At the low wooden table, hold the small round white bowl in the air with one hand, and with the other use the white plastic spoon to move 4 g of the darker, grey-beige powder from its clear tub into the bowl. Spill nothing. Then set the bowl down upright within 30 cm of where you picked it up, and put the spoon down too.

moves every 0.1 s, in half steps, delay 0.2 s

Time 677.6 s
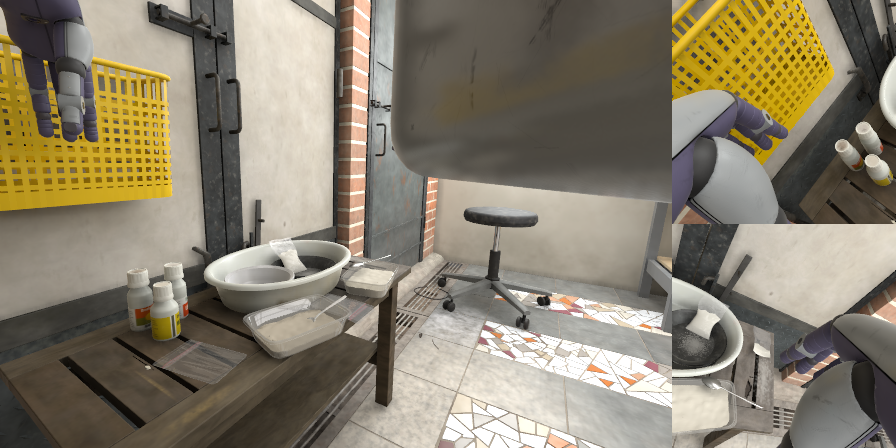C511 R545491426500600500443500582105t516488636i528615637m506616638r482616634 L421493346501600500558499418106t517512636i528385637m506384638r482384634

hold
Rm500498500
Rm500480500r501490502
Rm500458495r504459498
Rm500435476r506431479
Rm500440461r505430459
Rr503457464
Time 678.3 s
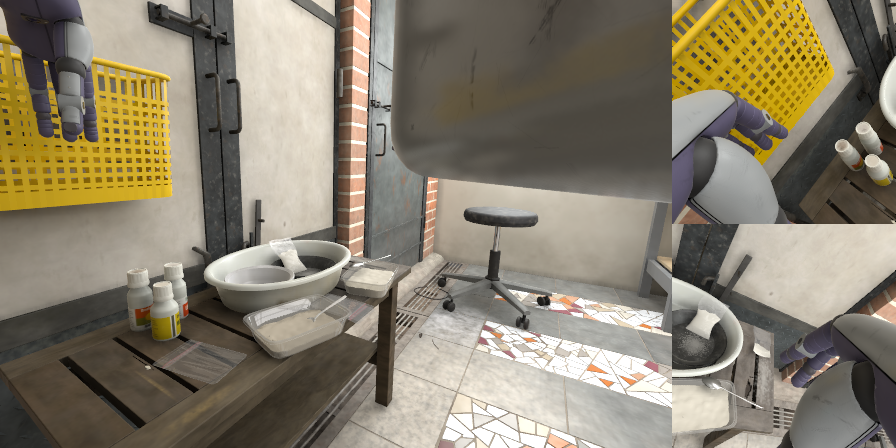C511 R545491426500600500443500582096t516488636i528615637m505586636r485591635 L421493346501600500558499418106t517512636i528385637m505384638r482384634

Rr501481473
Rr500494487
Ri500499500m500499498r500497492 Li500501500r500501500
R502504499498504501500t500506501i499494501r500499496 L502504503t500494501i499506501m500506500r501506500
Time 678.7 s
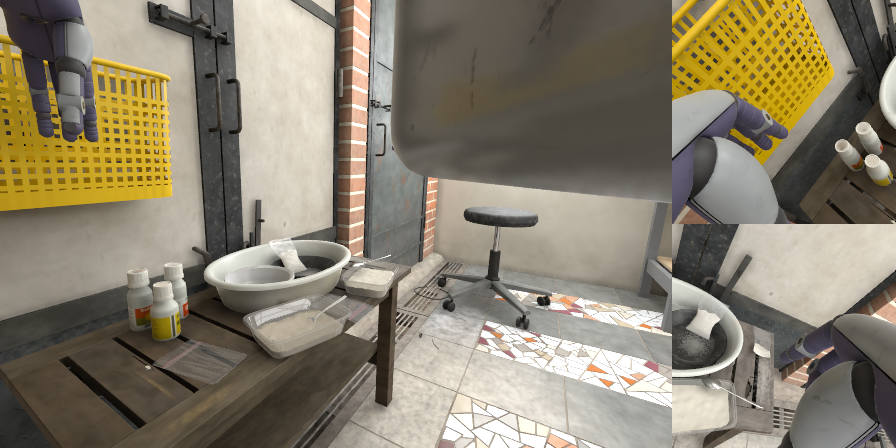C511 R545491426500600500443500582071t517488636i528615637m506537600r489533594 L421493346501600500558499418106t517512636i528385637m506384638r482384634

R503510498494510501500t500511501i499488501 L506508510502498499500t500489501i499511501m500512500r501512500
R507520496488518503500t500512501i499486501 L512516519502494499500t500489501i499513500m500512500r501512500
R509530492482526504500t500512500i499488500 L517524527504492500500t500488500i499511500m500512500r501512500
R515540486475532506500t500511500i499490500 L522530536504492500500t500489500i499510500m500512500r501512500
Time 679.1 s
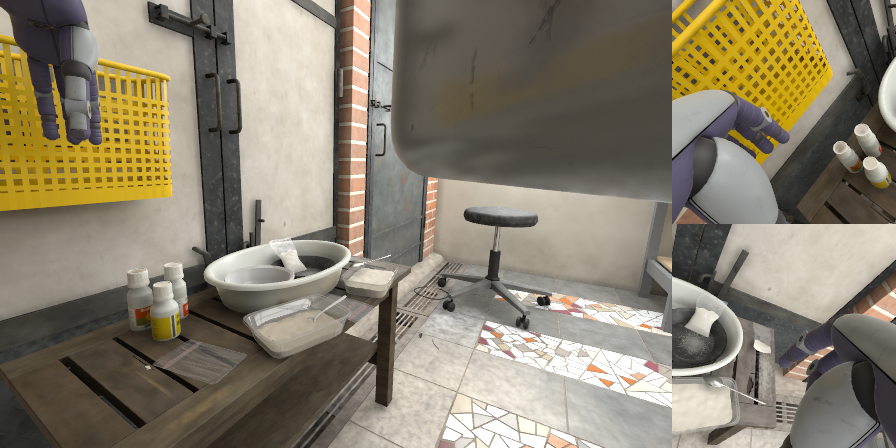C511 R546492426499600497448502585059t517496637i528606639m506536599r489531589 L422494347501600500559500419095t517504637i528393638m506392638r483392634

R516548480471538506500t500512500i499490500 L527536540506490499500t500489500i499512500m500512500r501512500
R515552474468540506500t500512500i499489500 L529538543506490499500t500488500i499511500m500512500r501512500
R513550468467540507500t500511500i499490500 L529538543506490499500t500489500i499511500m500512500r501512500
R512550462465538508500t500510500i499489500 L529536543506490499500t500490500i499512500m500512500r501512500
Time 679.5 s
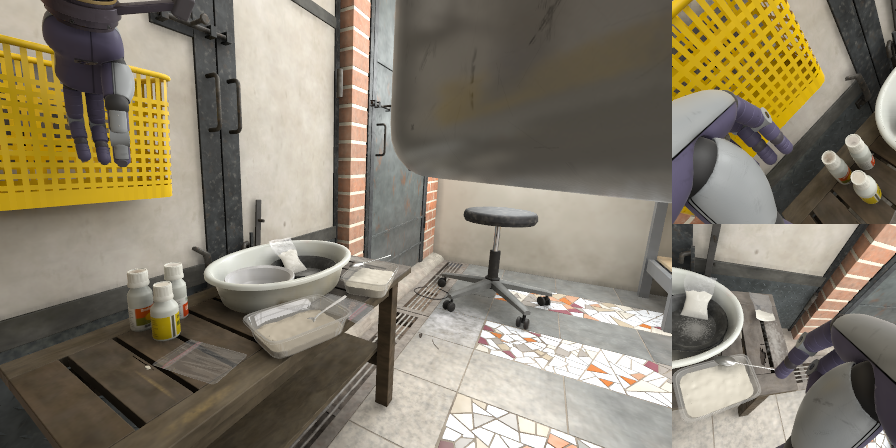C511 R548502422490597479471518594038t517509637i526592639m505536599r489531588 L427501355502600504565502424067t517491637i526408638m505407638r484407634

R507550458465538508500t500509500i499488500 L528536541504490500500t500491500i499512500m500512500r501512500
R503548456465538508500t500509500i499487500 L530538540504490500500t500491500i499512500m500511500r501511500
R501548452464538511500t500509500 L531540542506490499500t500490500i499506500m500505500r500505500
R495544451464536513500t500510500i499493500 L533538541506490499500t500500499m500501500r500503500
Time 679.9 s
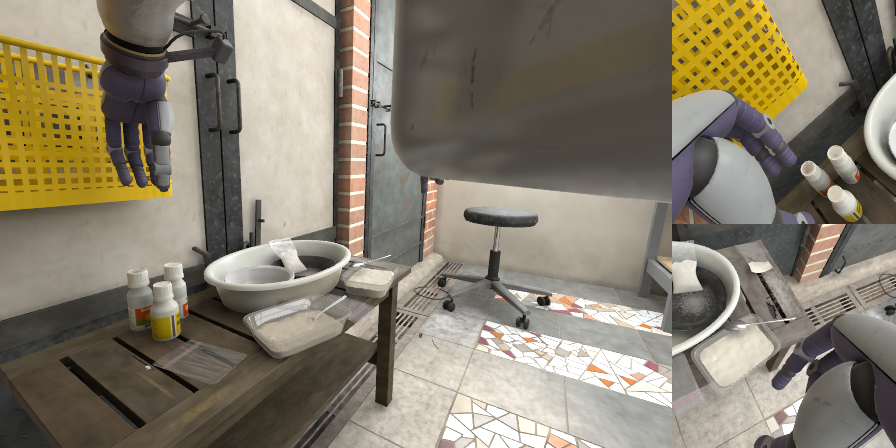C511 R550512412474587459496542591019t517521637i525578639m505536599r489531588 L434510365502600508570504429041t517479637i525422638m505422638r486422634

R492542450464536513500t500503499i499493498r500500499 L533538541506490499500t501490498i499508498m500505499
R490538450466538514500t501515496i498481494m500499496r500499496 L533538541506490501500t500498500i500501500m500502500
R485536450467540516500t500503500i500499500m500501500r500499500 L533538541506490501500t500492499i500505499m500502499
R482534452470538516500t500508498i499494498m500500499r500500499 L534538540506490499500t501482495i499509497m500505498
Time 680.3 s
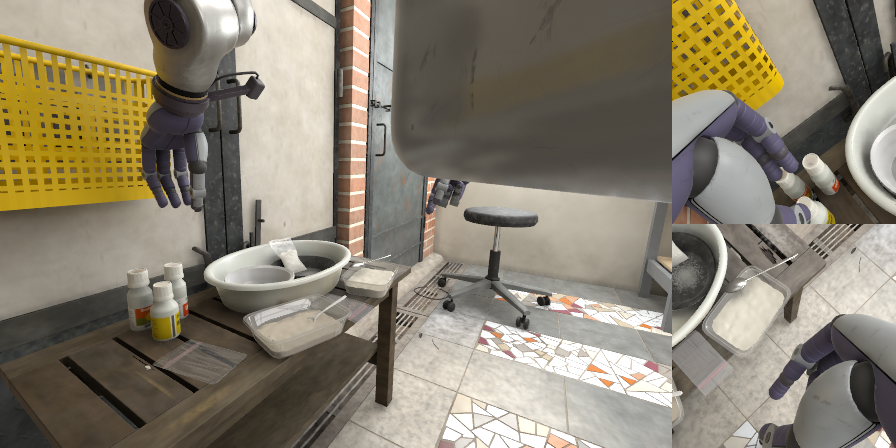C511 R547521401453571447514565575005t517530637i524568638m506536598r489531588 L441518374502599513576506435026t517471636i524430638m506427638r486426634

R480530456470538516500t501517495i499487494m500498496r500499496 L533540538506490499500t500498500i500500499m500501500
R477528460472540515500t500499500i500502500m500500501r500501501 L533538538506490501500t499505502i500495501m500499501
R474526462475542516500t499493502i501510503 L536540539506490501500t499511503
R473524465476544515500t499491503 L536538539504490500500
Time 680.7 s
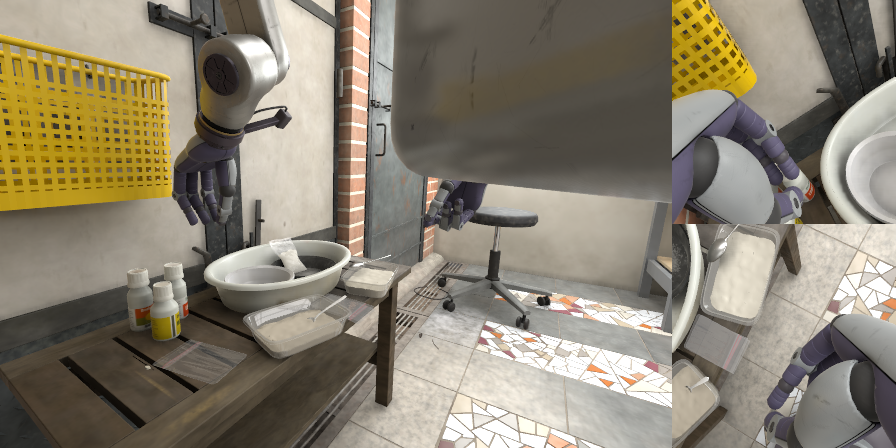C511 R542528391429551451524582552000t518543634i523555633m506536596r489530585 L448527383501599517581509441012t517461635i524434636m505430637r486426634

R473524468478544514500 L535538537504490500500m500499500
R473524472480544513500 L537538536506492501500
R475524475480546510500 L537540536506492501500
R476524480481546507500 L536540534506490501500
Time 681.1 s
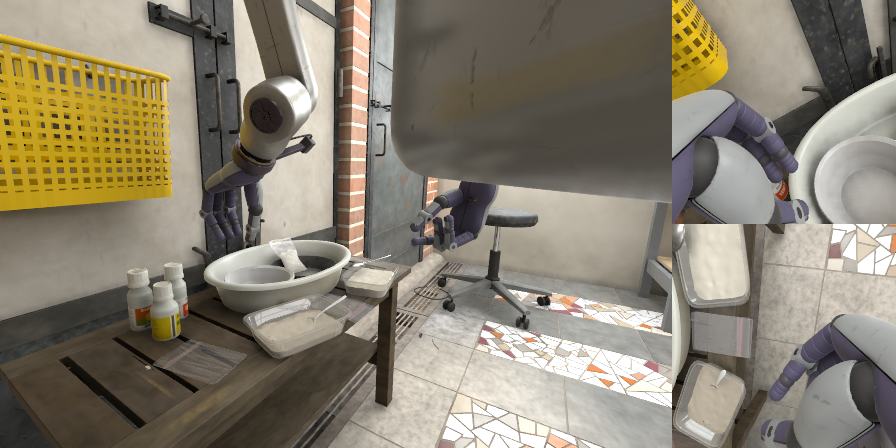C511 R535532384411536471528592528002t517534637i524568638m506536598r489531588 L456535392500598520585511448025t516470637i524428638m505428638r486426634

R478524483482546504500 L537538536507490500500
R479524485482546504500 L536538534507492500500
R480524487482548502500 L537538533506492501500
R484526489483544499500 L535536530506492501500
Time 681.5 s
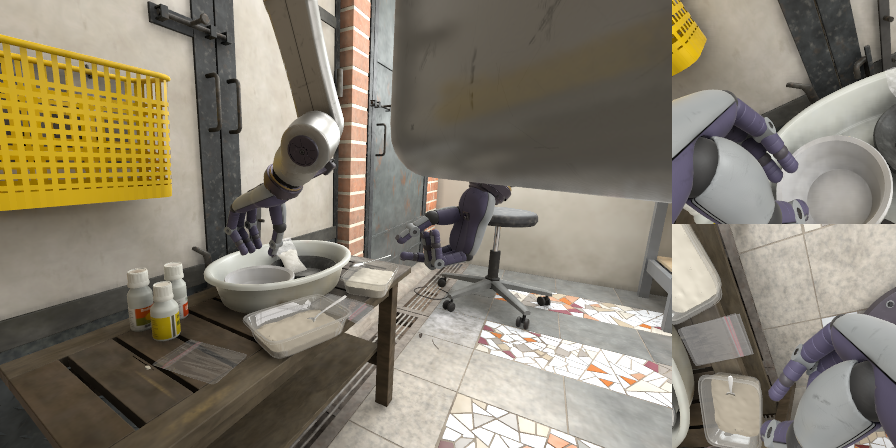C511 R529537381404529499529596505002t517533637i524568638m506536598r489531588 L464544400497597525588514455025t516470637i524428638m506427638r486426634

R487524491483540499500 L533532526506492501500
R490518495486532500500 L524524520504494502500
R493512497490522499500 L517516515
R498508497494512499500 L508510509503498501500
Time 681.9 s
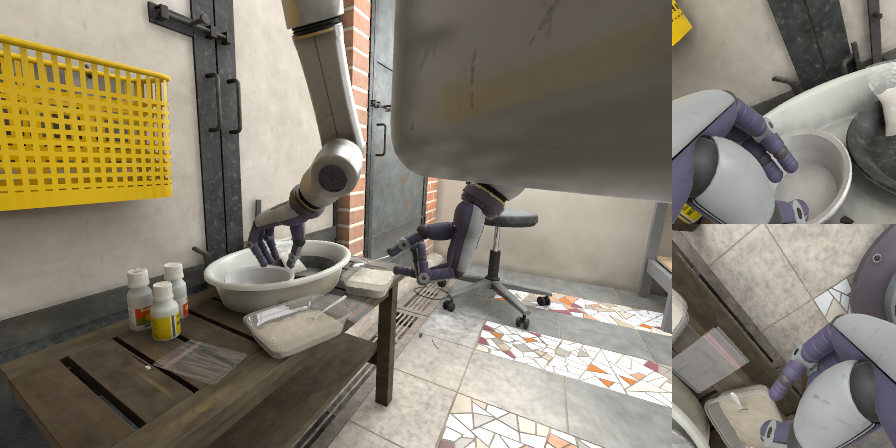C511 R526543380409532526528595483002t517533637i524568638m505536598r489531588 L471552406495596528591516461026t516470637i524428638m506427638r486426634

hold
R500500500 L502502499500500500500
hold
L500500500
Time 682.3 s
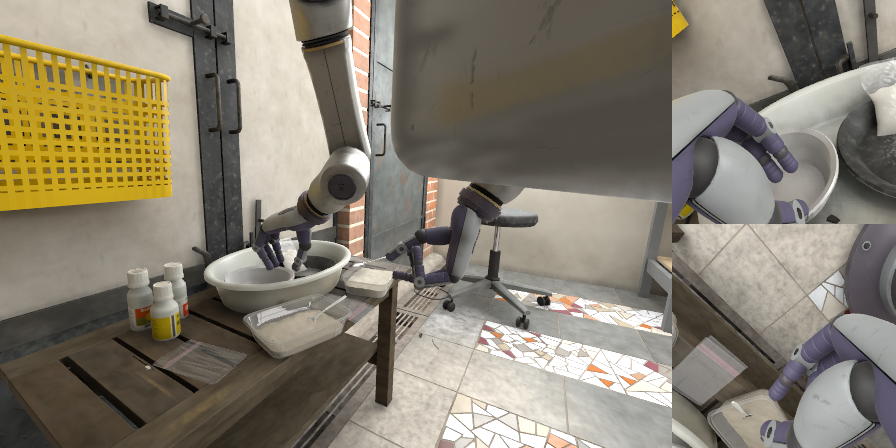C511 R525545380411533532527594478002t517533637i524568638m506536598r489531588 L473554408493596529591518462026t516470637i524428638m505427638r486426634

L500504500
L500510500
L499522498
L497530499
L497532499
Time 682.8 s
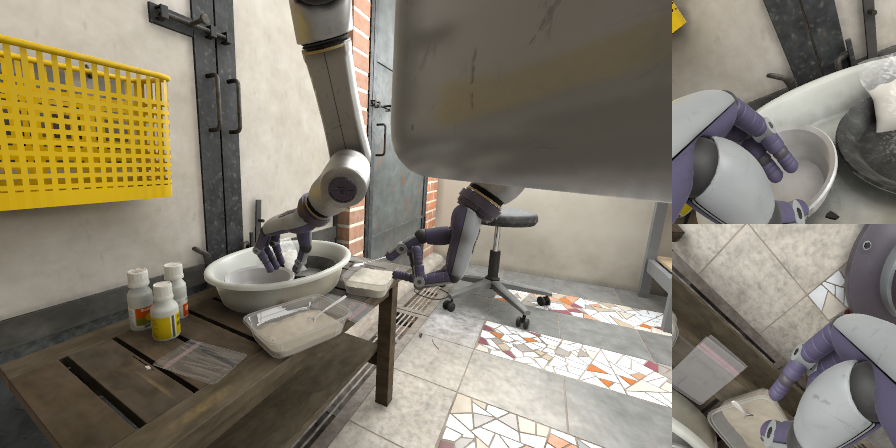C511 R525544380411533532527594478002t517533637i524568638m506536598r489531588 L473555408494596529591517462026t516470637i524428638m506427638r486426634

L497530502
L493526504
L490522504
L492516503
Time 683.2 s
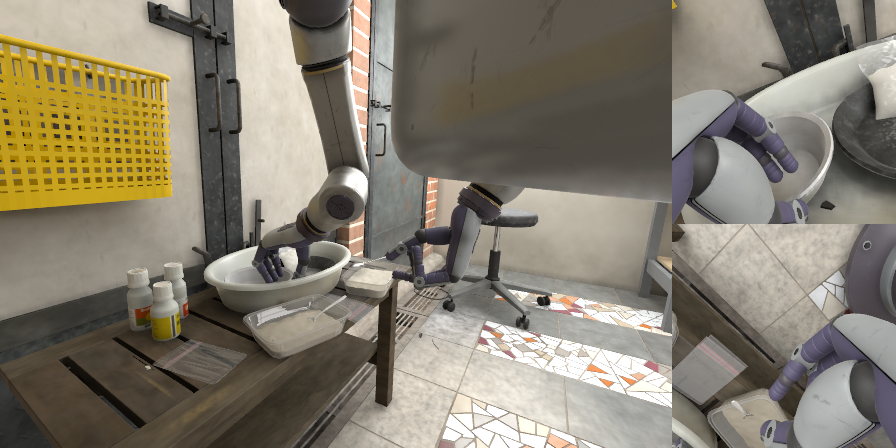C511 R525544380411533532527594478002t517533637i524568638m506536598r489531588 L472562408494596529591517462026t516470637i524428638m506427638r486426634

L494512501
L497506502
L498502501
hold
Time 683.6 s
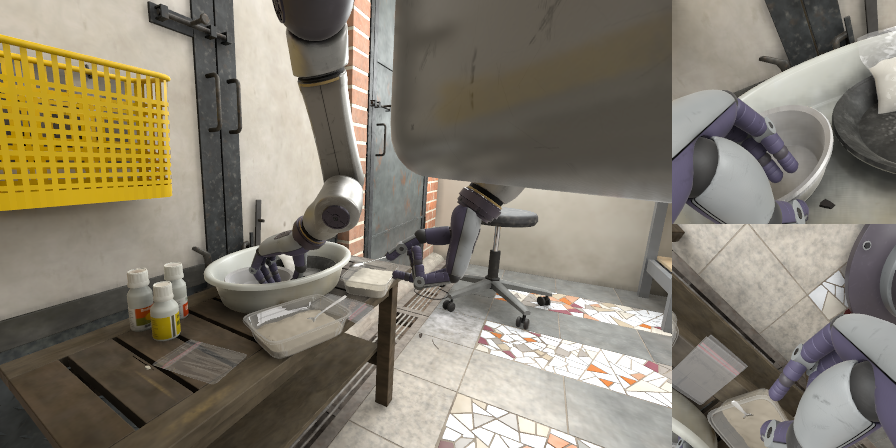C511 R525544380411533532527594478002t517533637i524568638m505536598r489531588 L471565408494596529591517462026t516470637i524428638m505427638r486426634

hold
Lt500499500r500501500
Lt500495500i500505500m500505500r500505500
hold
Lt500495500i500505500m500505500r500505500
Lt500496500i500505500m500505500r500505500
Lt500496500i500505500m500505500r500505500
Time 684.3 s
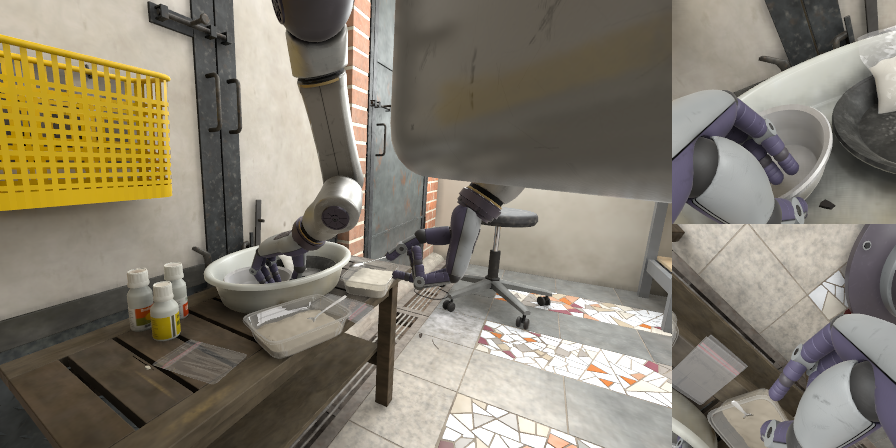C511 R525544380411533532527594478002t517533637i524568638m506536598r489531588 L471565408494596529591517462019t517466637i524431638m506431638r487430634

Lt500496500i500505500m500505500r500505500
Lt500496500i500505500m500505500r500505500
Lt500496500i500505500m500505500r500505500
Lt500495500i500505500m500505500r500505500
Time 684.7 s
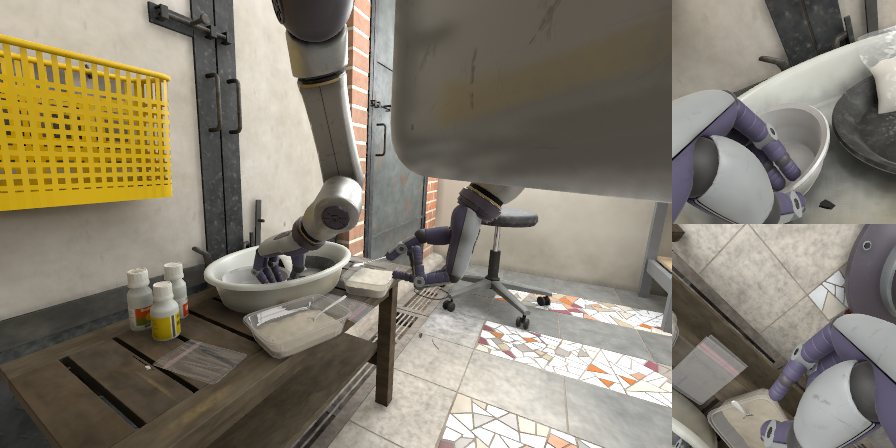C511 R525544380411533532527594478002t517533637i524568638m505536598r489531588 L471565408494596529591518462009t517462637i523437638m505437638r487436634

Lt500499500i500501500m500500499r501506500
Lt501488496i499506497m500502498r500502499
Lt502478490i499512494m500504497r500504498
Lt503472487i499517492m500507497r500505498
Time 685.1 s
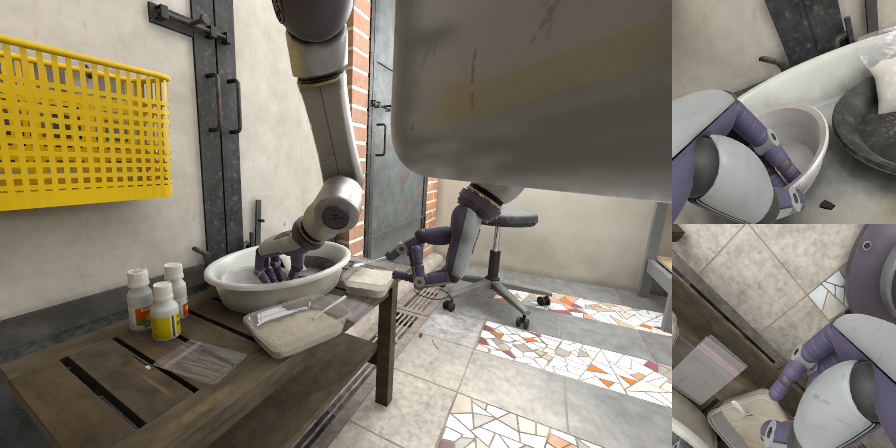C511 R525544380411533532527594478002t517533637i524568638m505536598r489531588 L470565408494596529591518462002t517460638i523440639m506442638r488441634

Lr500504498
Lt502474489i499517493
Lr500504498
hold
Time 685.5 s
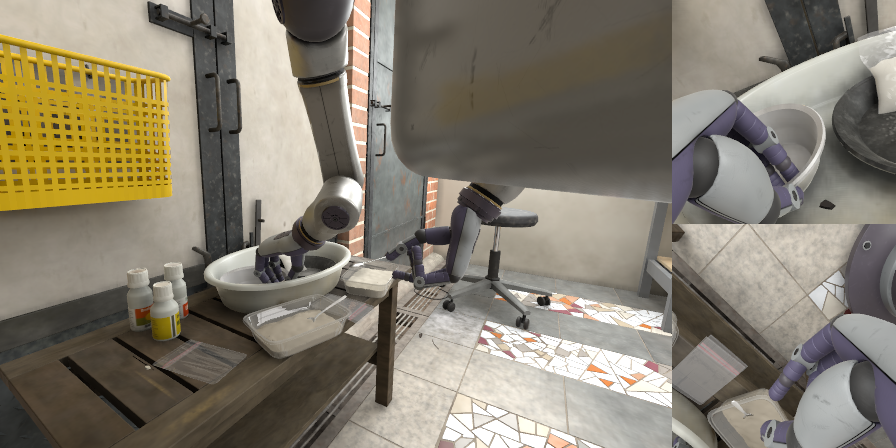C511 R525544380411533532527594478002t517533637i524568638m505536598r489531588 L470565408493596529591518462000t518457636i523441638m505443636r488442634

hold
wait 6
L502494499502500503500
L502486499504500510500
L504478500506500513500
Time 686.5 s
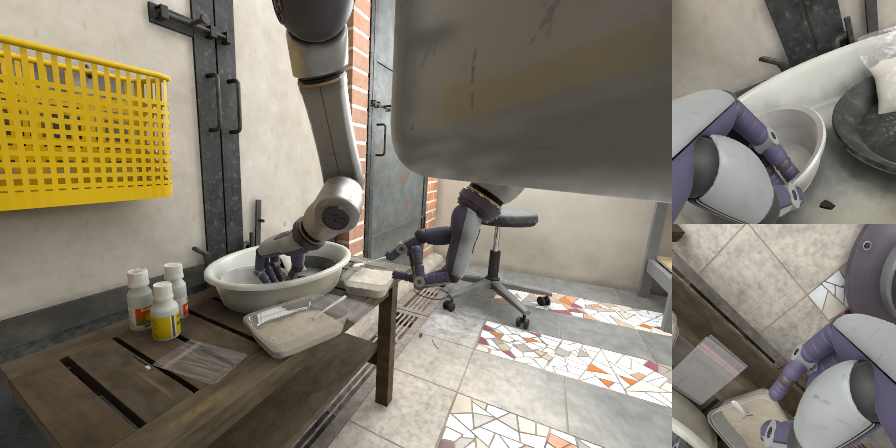C511 R525544380411533532527594478002t517533637i524568638m506536598r489531588 L471565408493596529591518462000t517457636i523441638m506444636r488442634

L504472500508498516500
L502464499507498515500
L502454499504500510500
L501446497
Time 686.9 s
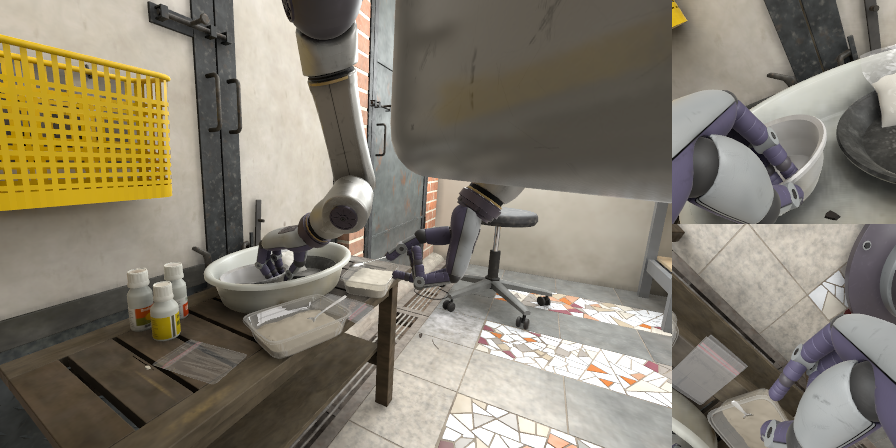C511 R525544380411533532527594478002t517533637i524568638m505536598r489531588 L471561408484593533589528464000t518456636i523440638m506443636r488442634

L501444497499502503500t501476489i499518492m500506497
L499454484499508503500
L497466464500518500500
L494480445500528500500
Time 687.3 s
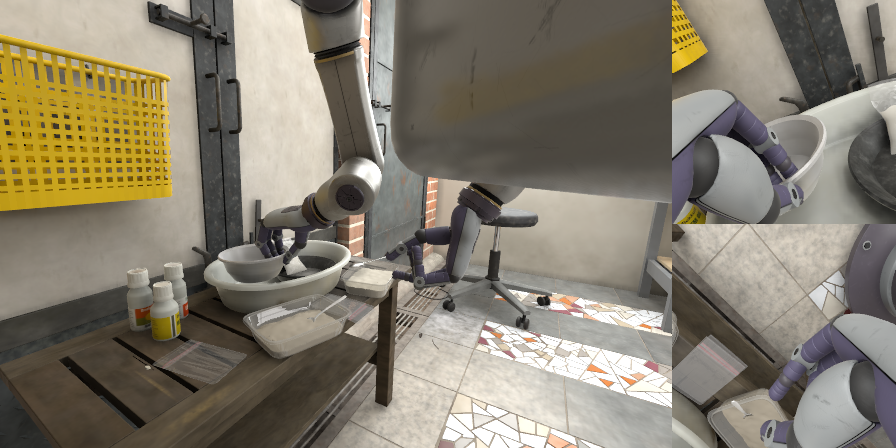C511 R525544380411533532527594478002t517533637i524568638m505536598r489531588 L471550408480592534587533463000t518456636i523440638m506443636r488442634

L495488435500534500500
L496492429500536500500
L497492428500536500500
L496494427500536500500
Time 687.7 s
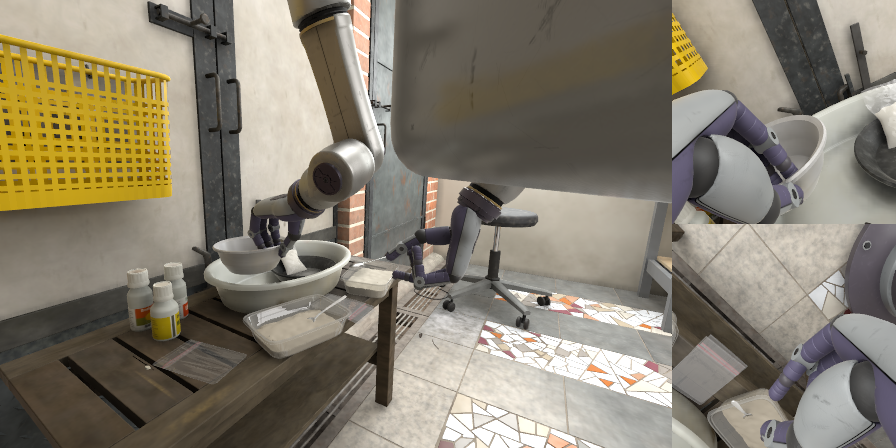C511 R525544380411533532527594478002t517533637i524568638m505536598r489531588 L470544397487592538578533447000t518456636i523440638m506443636r488442634

R498500501 L495494428500536500500
R493506504 L496496429500536500500
R485516507 L497498431500536500500
R480522510 L492506432500538500500
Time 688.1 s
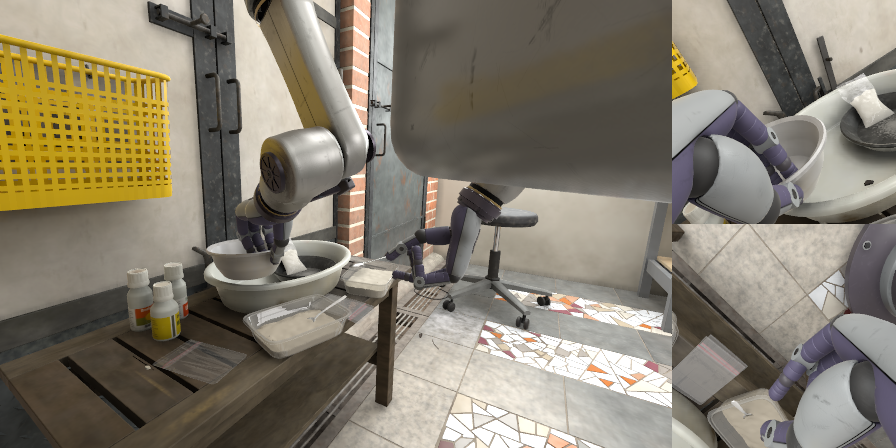C511 R525544380411533532527594478002t517533637i524568638m505536598r489531588 L470542381498592539561532428000t518456636i523440638m505443636r488442634

R475528513 L490516435500538500500t500476490
R472530515 L490522435502536499500
R471530514 L490526435502536499500
R474528514 L488528436500538500500
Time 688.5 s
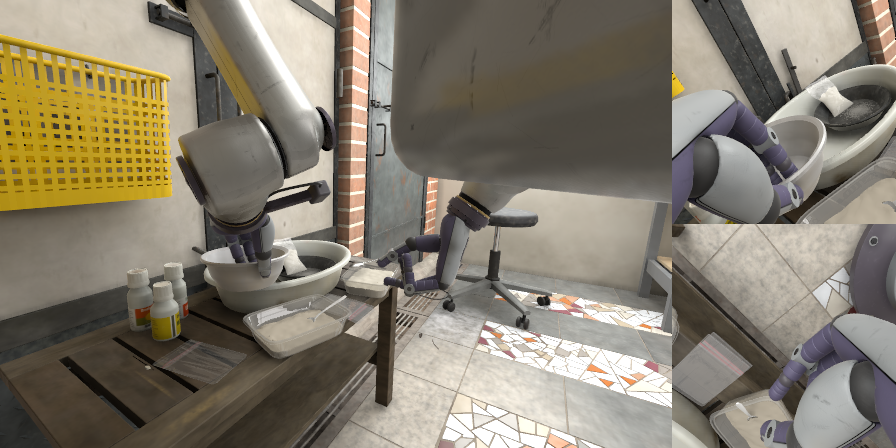C511 R521549382411533531527594478002t517533637i524568638m505536598r489531588 L470543366509592538539532414000t518456636i523440638m505443636r488442634

R474528514 L488528439500538500500
R477524512 L489524448500532500500
R484518508 L490518461498522501500
R492510505 L493512478498512501500
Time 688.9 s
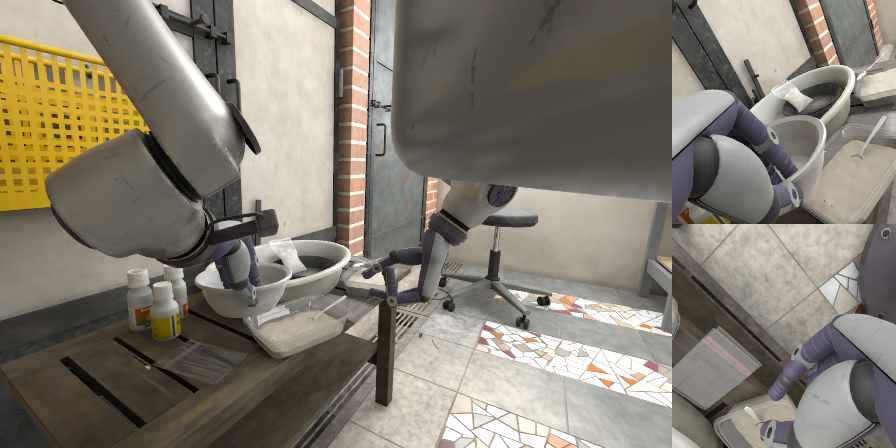C511 R515555385411533531527594478002t517533637i524568638m506536598r489531588 L468549352519592535514533407000t517456636i523440638m505444636r488442634

R497506502
R499500503502500499500 L499502498500502500500
hold
hold
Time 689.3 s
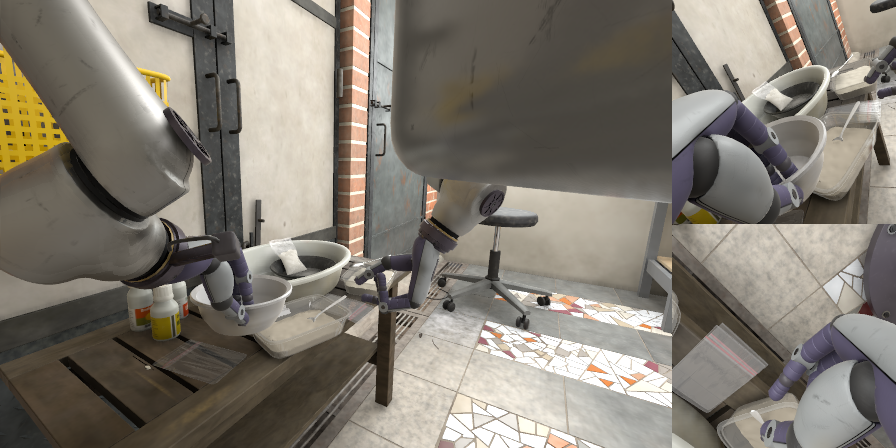C511 R513558386411533531527594478002t517533637i524568638m506536598r489531588 L467551347523592532503532405000t517456636i523440638m506444636r488442634

R499500498
R496504500
R490510504
R483516506 Lt499476490
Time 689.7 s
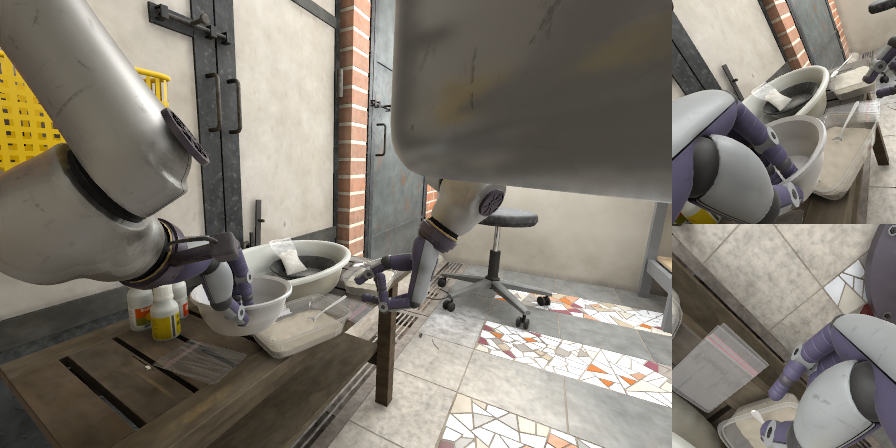C511 R513558386411533532527594478002t517533637i524568638m505536598r489531588 L467551346523592532503532405000t517456636i523440638m506444636r488442634

R478520507
R478516507
R479512508
R479510508
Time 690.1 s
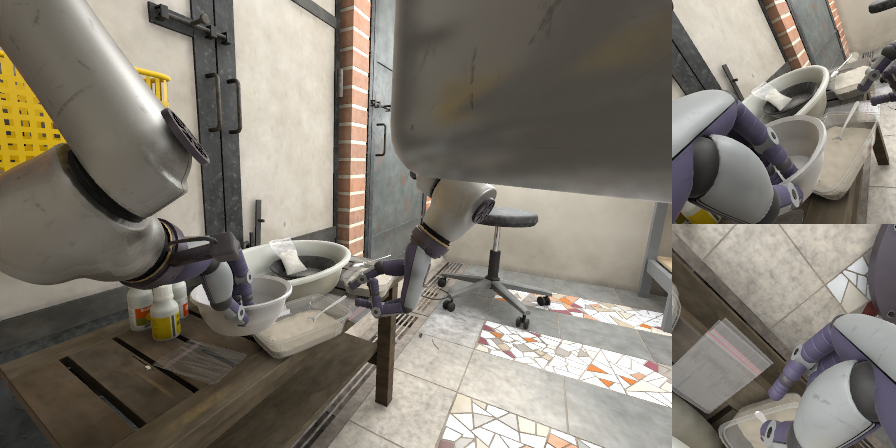C511 R509561387411533531527594478002t517533637i524568638m505536598r489531588 L467551347523592532503532405000t517456636i523440638m505444636r488442634

R483508506
R487504506
R492504503
R496502500
